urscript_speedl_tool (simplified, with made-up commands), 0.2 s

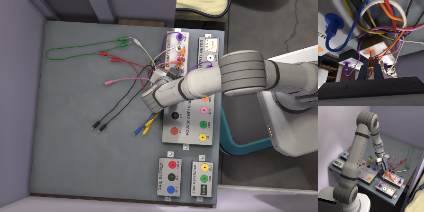R 55 1345 256, 33 78 54, -86 1 51, 11. Base. Camera 1427, -1 100 10, 100 1 0

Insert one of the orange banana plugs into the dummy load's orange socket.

speedl(in_tool([0.015, 0.002, 0.016, 0.00, 0.00, 0.00]), a=5)
rq_move(255)
set_base([0.000, 0.000, 0.00])
